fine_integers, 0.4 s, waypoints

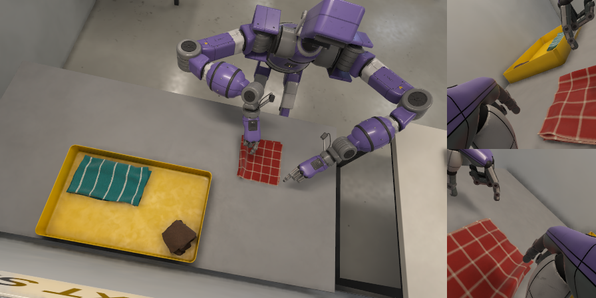R 489 -148 900, 0 0 -100, 96 29 0, 57, tips 15 -3 124, 15 96 125, 6 43 74, -10 40 66. L 587 56 867, 23 -28 -93, -61 71 -36, 58, tips 15 3 124, 15 -96 125, 7 -44 74, -10 -40 66. Base. Camera 944 -300 1882, -37 5 -93, -17 98 12
48877,-14766,89965,-18676,-25234,-2,5742,1480,-260,12405,1544,9629,12520,588,4335,7447,-996,4007,6615,58701,5582,86734,-10306,27936,-5189,5757,1531,255,12414,1516,-9633,12508,658,-4371,7397,-966,-4050,6566,0,0,0

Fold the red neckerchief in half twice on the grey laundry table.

49197,-14801,89924,-18636,-25299,-86,5739,1462,-256,12407,1547,9632,12518,567,4334,7392,-998,4006,6623,62327,6923,85912,-8328,28032,-6893,5755,1543,326,12407,1518,-9636,12506,659,-4371,7406,-968,-4047,6571,7,4,0
